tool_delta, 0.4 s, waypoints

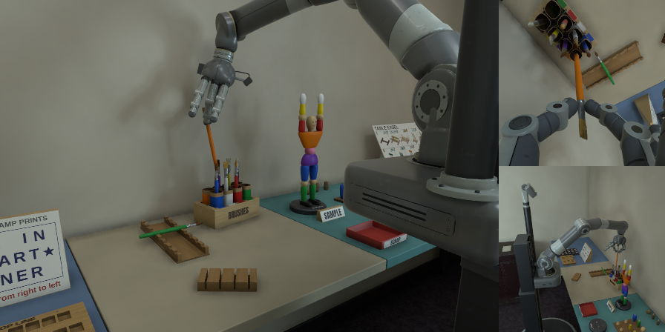R -125 69 1084, -25 96 -10, -1 -10 -99, 8, tips 0 -18 176, 30 112 167, 0 13 178, -30 110 168. Base. Camera 403, 0 20 98, 100 0 0

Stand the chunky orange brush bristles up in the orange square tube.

R521492581500486499492t500502499i500500500m500496498r500500500 B500500500
